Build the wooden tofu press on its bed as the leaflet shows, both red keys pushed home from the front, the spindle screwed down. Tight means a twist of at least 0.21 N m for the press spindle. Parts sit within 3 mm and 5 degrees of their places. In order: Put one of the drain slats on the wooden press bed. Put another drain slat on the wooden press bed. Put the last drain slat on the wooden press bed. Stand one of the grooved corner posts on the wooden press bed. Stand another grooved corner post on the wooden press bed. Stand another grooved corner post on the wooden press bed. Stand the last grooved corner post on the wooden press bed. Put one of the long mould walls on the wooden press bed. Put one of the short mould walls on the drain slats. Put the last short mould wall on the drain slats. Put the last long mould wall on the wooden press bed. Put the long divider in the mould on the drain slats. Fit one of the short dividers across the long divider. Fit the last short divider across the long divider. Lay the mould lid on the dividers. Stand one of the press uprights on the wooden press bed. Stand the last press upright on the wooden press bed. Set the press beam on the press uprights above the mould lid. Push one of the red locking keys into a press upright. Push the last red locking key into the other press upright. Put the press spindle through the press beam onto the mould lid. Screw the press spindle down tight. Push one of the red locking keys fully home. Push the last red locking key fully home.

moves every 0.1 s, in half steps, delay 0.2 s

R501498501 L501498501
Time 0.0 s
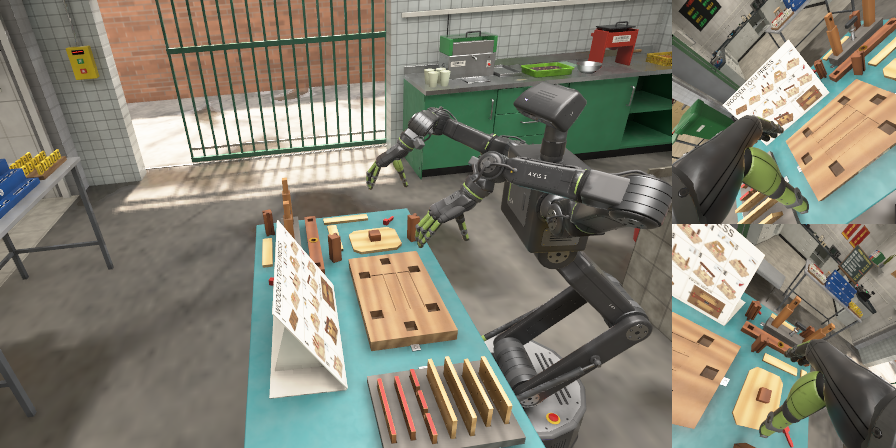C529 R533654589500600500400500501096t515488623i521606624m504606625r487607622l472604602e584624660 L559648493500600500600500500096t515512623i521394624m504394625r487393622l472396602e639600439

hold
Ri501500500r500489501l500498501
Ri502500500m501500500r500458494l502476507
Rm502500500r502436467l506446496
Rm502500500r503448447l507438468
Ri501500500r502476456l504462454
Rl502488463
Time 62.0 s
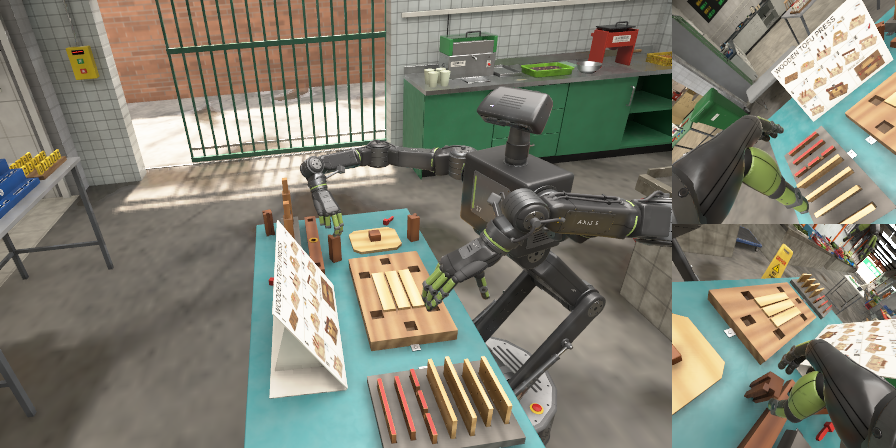C529 R485688580500600500546500411046t515516625i524577626m506577626r490541566l479539559e529648645 L552641428500600500600500503096t515512623i521394624m504394625r487393622l472396602e649609435

hold
R501518499e501498501
R503538497499502501500
R503546500
R501544501500500500500t500507500i500494500m500494500
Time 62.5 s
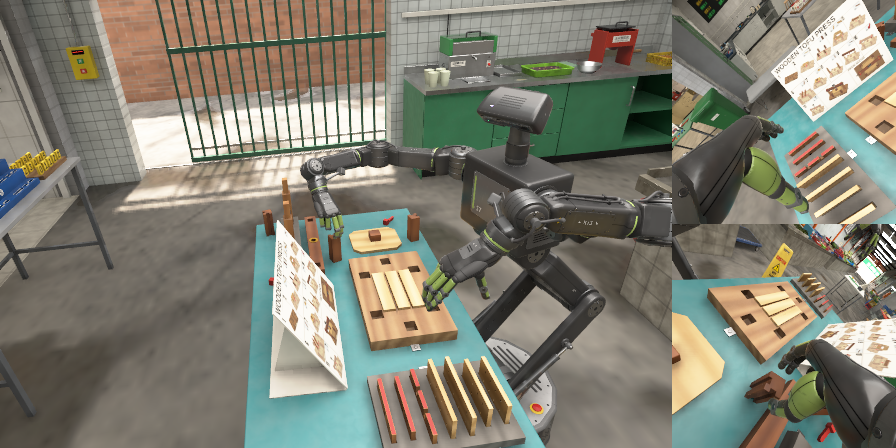C529 R485691580500600500545500411046t515516625i524577626m506577626r490541566l479539559e529648645 L552641428500600500600500503096t515512623i521394624m504394625r487393622l472396602e649609435

R501536501
R501522501i500494500m500494500
R501510501t500506500i500494500m500494500
Rt500505500i500494500m500494500
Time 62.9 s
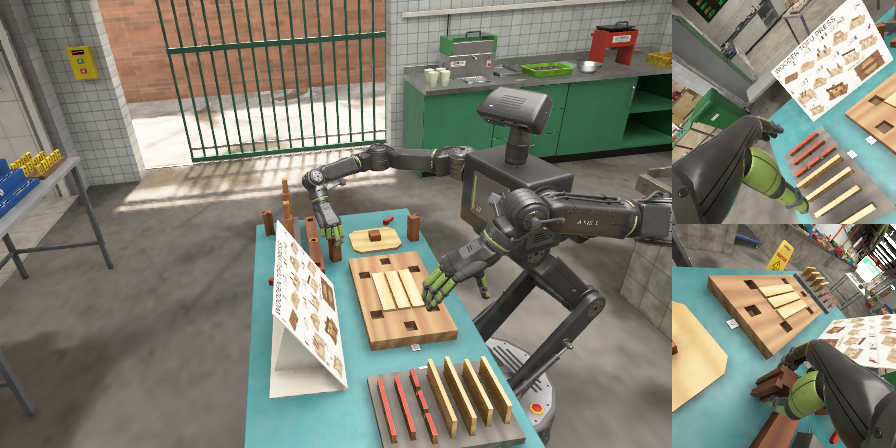C529 R485700579500600500545500411035t515522625i524572626m506572626r490541566l479539559e530651645 L552641428500600500600500503096t515512623i521394624m504394625r487393622l472396602e649609435

Rt500506500i500494500m500494500
Rt500505499i500497499m500498499
Rt501513496i499495498m500495497r500500498l500501499
Rt502520494i499492497m500492496r500500497l501500497
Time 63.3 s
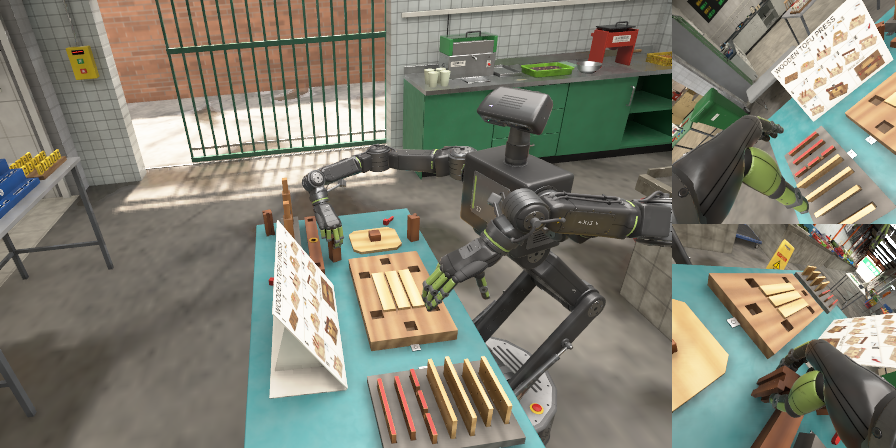C529 R485701579500600500545500411028t515524625i524567626m506568626r490541566l479539559e530652645 L552641428500600500600500503096t515512623i521394624m504394625r487393622l472396602e649609435

R503494500t502521493i499490497m500490496
R504472496r500500497l501501497
R506448487500502500500i499490498r500500497l501500498
R516428464500506500500t501517495l500500498
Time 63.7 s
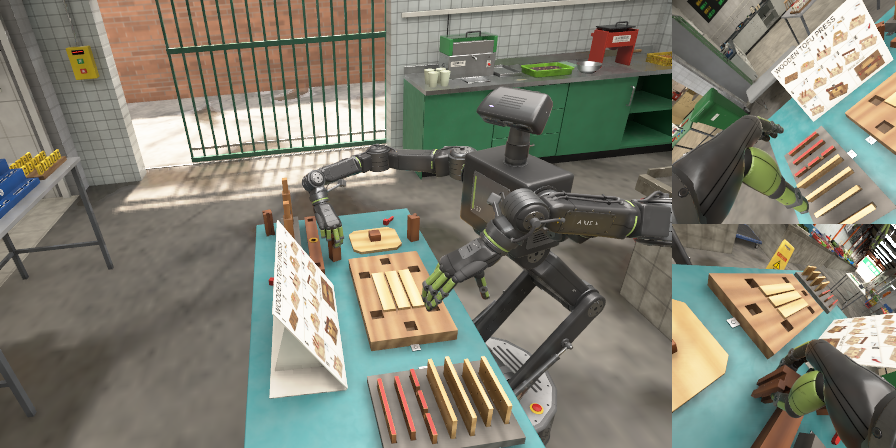C529 R485700579500600500545500411023t516529624i524566625m506567625r490540563l479539557e530652645 L552641428500600500600500503096t515512623i521394624m504394625r487393622l472396602e649609435

R526420438500510500500i498490497r500500497l500500498
R533432412500512500500e484470473
R538458397500514500500r500500497l500501498e484478464
R542476390500512500500e480488453
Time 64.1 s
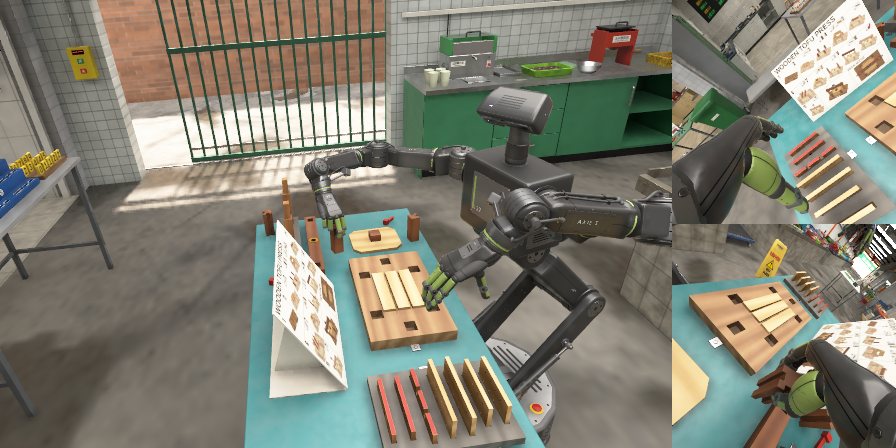C529 R488687572500600500541500409022t515529624i524566625m507567625r490540560l479539554e529647643 L552641428500600500600500503096t515512623i521394624m504394625r487393622l472396602e649609435

R542486390499512501500e480492447
R543492388497512500500r499501498l500501499e479490439
R544498390499512499500e480490432
R543498388499512501500e483490426
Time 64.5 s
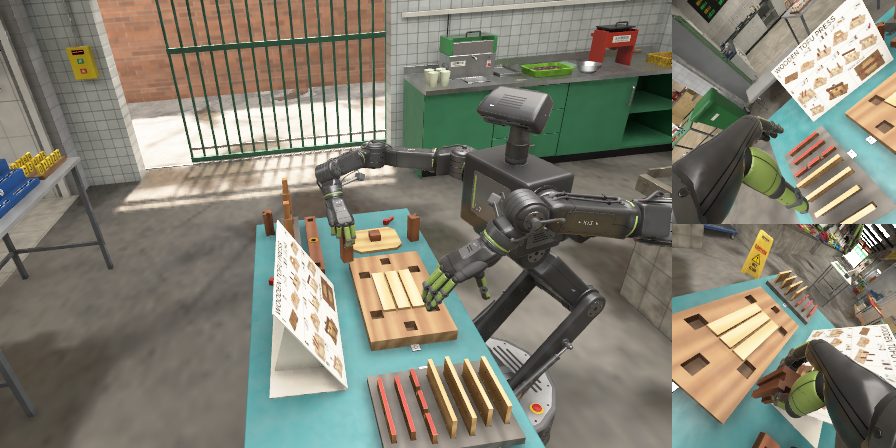C529 R496681548500600500533500405022t515529624i523566625m506566625r491540558l479540552e524644633 L552641427500600500600500503096t515512623i521394624m504394625r487393622l472396602e649608435

R543496388499512501500r500502499l500501499e487488421
R543498388499512501500e490486411
R542496390499512501500e496488411
R540496394499512501500e502488411
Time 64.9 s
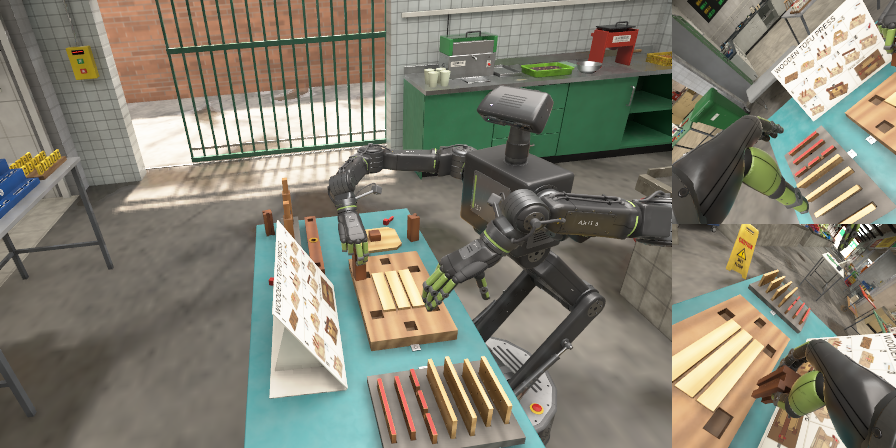C529 R507681520500600500523500403022t515529624i523566625m506566625r490542556l478542551e520641617 L552641427500600500600500503096t515512623i521394624m504394625r487393622l472396602e649608435

R537498404497510500500e506486415
R528512426497508500500
R518526452499506501500
R509530478
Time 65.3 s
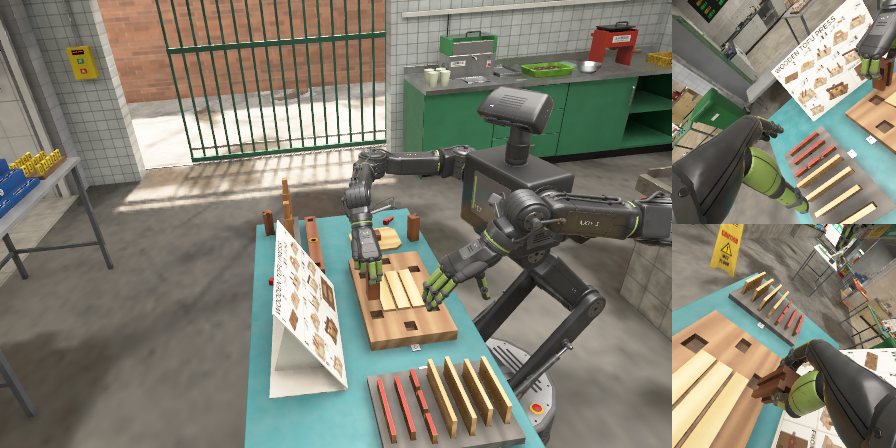C529 R515681498500600500515500401022t515529624i523566625m506566625r490543556l478542551e520638598 L552641427500600500600500503096t515512623i521394624m504394625r487393622l472396602e649609435

R503522497
R500510503
hold
hold
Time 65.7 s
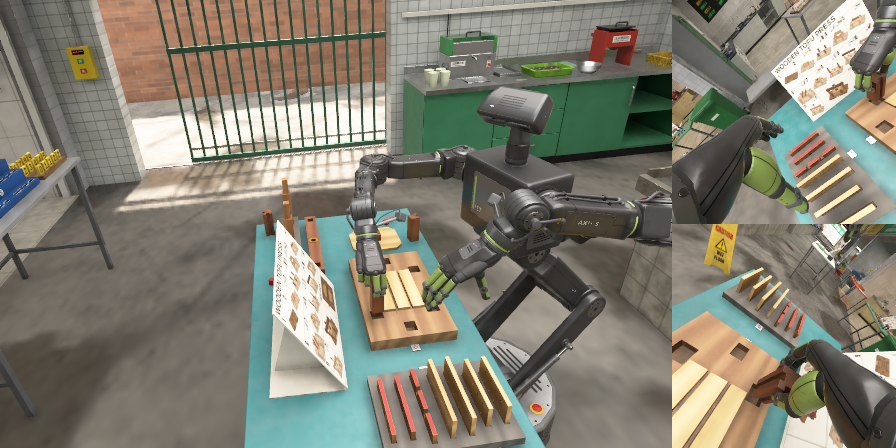C529 R516687493500600500513500401022t515529624i523566625m506566625r490543556l478542551e521640592 L552641427500600500600500503096t515512623i521394624m504394625r487393622l472396602e649608435

R503498503
hold
hold
hold
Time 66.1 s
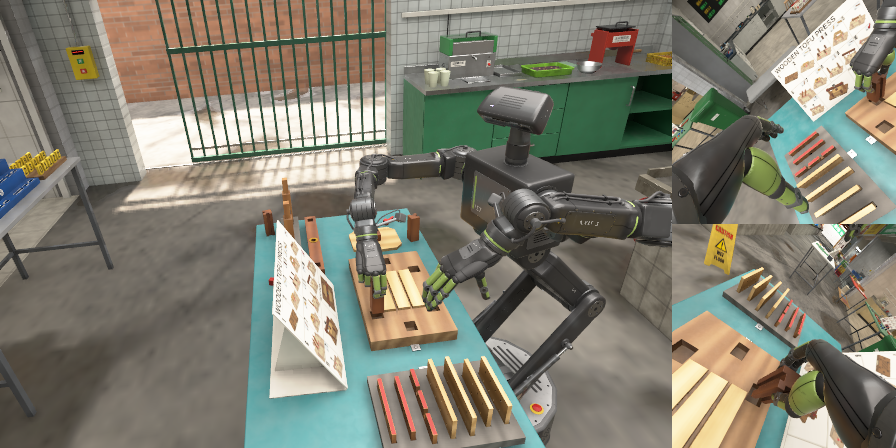C529 R516687493499600500513500401022t515529624i523566625m506566625r490543556l478542551e521640592 L552641427500600500600500503096t515512623i521394624m504394625r487393622l472396602e649609435

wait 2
R499512504501502499500
R499524507500506497500
R500526506
R500518506
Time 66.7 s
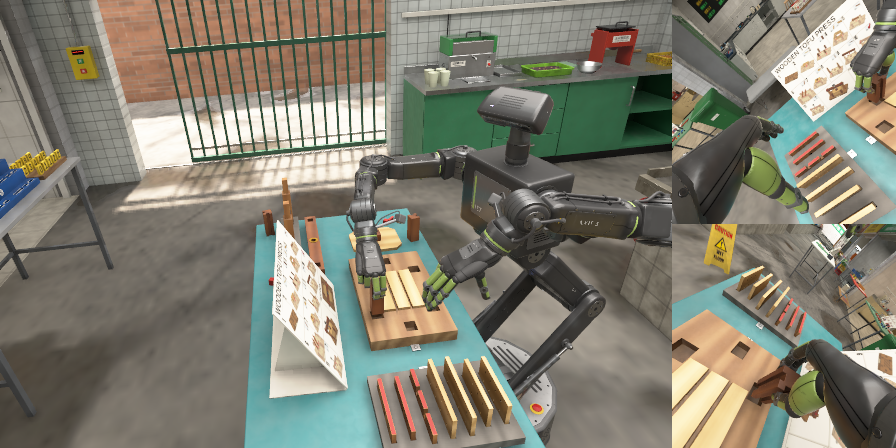C529 R516689493500600500512500401022t515529624i523566625m506566625r490543556l478542551e521641592 L552641427500600500600500503096t515512623i521394624m504394625r487393622l472396602e649609435

R502512504
R500506503
R501502501
hold
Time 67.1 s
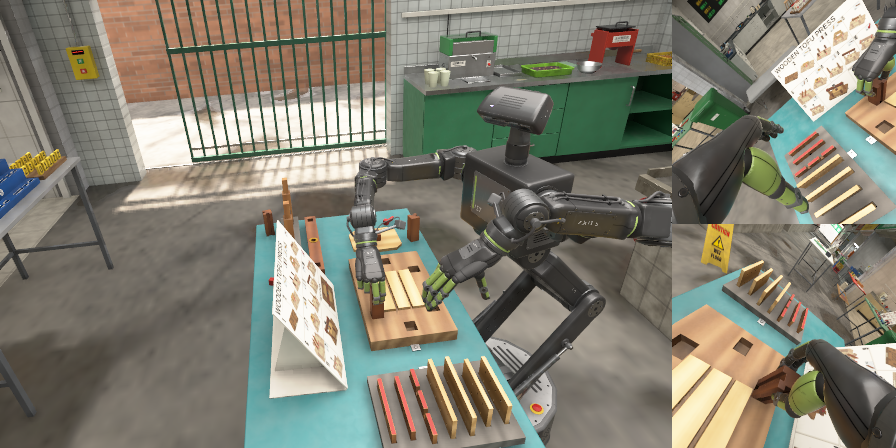C529 R516693494501600500511500401022t515529624i523566625m506566625r490543556l478542551e521644593 L552641427500600500600500503096t515512623i521394624m504394625r487393622l472396602e649609435

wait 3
R500496503
hold
hold
R502510504
R502522504
R500522503
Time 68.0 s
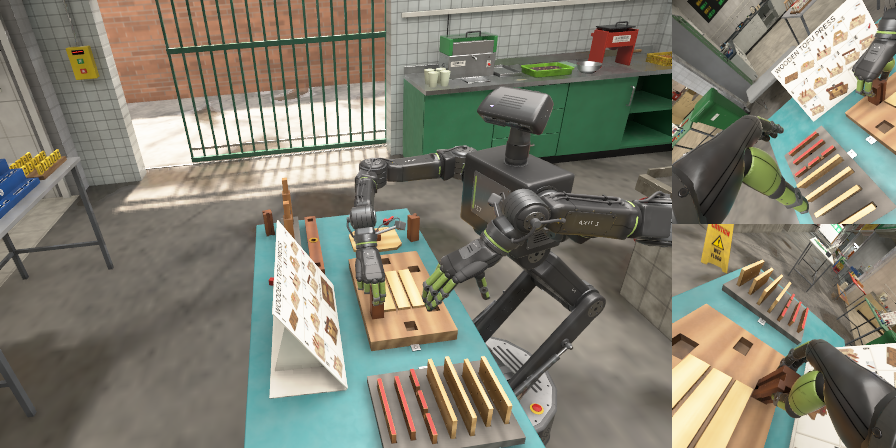C529 R516694494501600500511500401022t515529624i523566625m506566625r490543556l478542551e521644593 L552641427500600500600500503096t515512623i521394624m504394625r487393622l472396602e649609435

R500514503t502513496i500493498m499493497
R500506503t500505499i500498499m500498499
Rt500499500i500501500m500501500
Rt500497500i499503500m500503500
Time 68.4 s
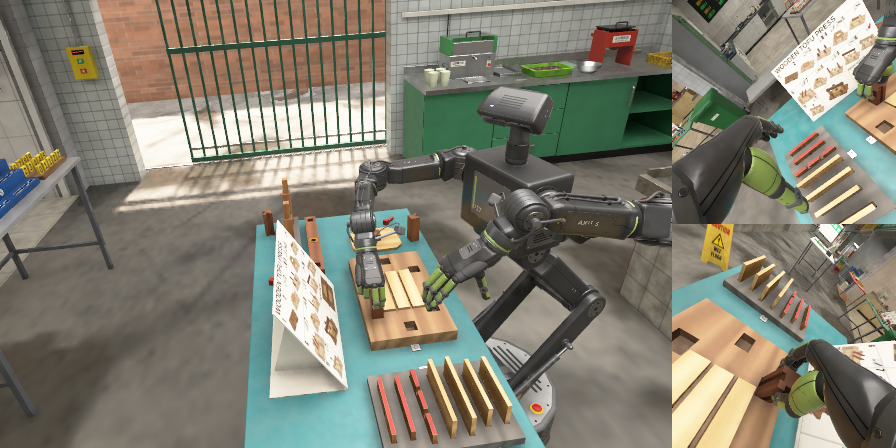C529 R516698494501600500511500401023t515529624i523566625m506566625r490543556l478542551e521647593 L552641427500600500600500503096t515512623i521394624m504394625r487393622l472396602e649609435

R503498503t500495500i500505500m500505500
Rt500488500i500510500m500510500r500498504l500498504
Rt500487500m500508500r500499504l500499503
Rt500486500r500498507l501498506
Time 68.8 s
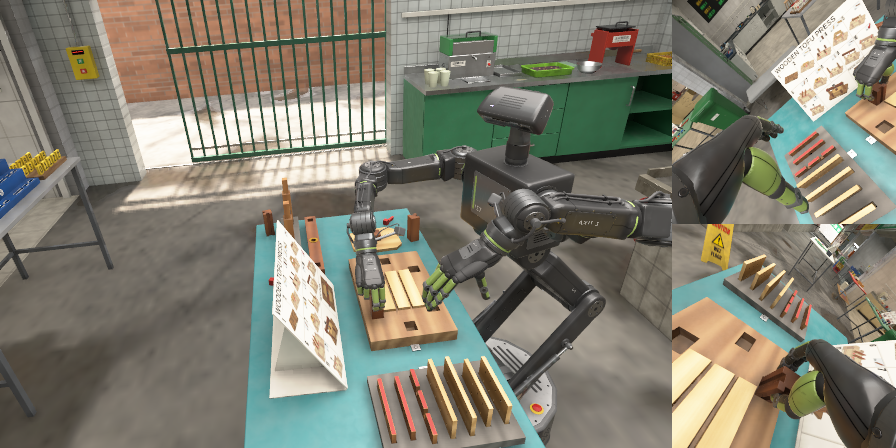C529 R516698494501600500511499401028t515526624i523569625m506569625r490543556l478542551e521647593 L552641427500600500600500503096t515512623i521394624m504394625r487393622l472396602e649609435

Rt500487500l500500503
Rt500497500r500500504l500500503
Rt500503501r500500502l500500502
Rt500505501r500500502
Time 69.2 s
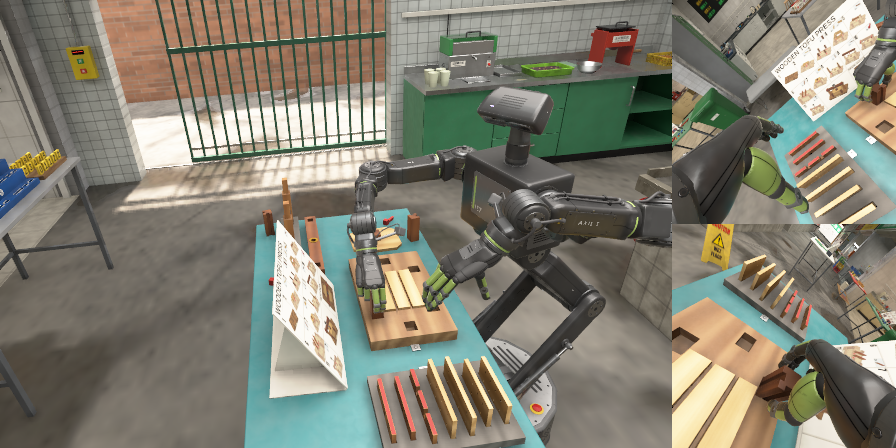C529 R516699494501600500511500401050t515512624i523577625m506577625r490540563l478540556e521647593 L552641427500600500600500503096t515512623i521394624m504394625r487393622l472396602e649609435

hold
Rr500500501l501500501
Rm500500501r500500501
R500494503l500499501e500488497
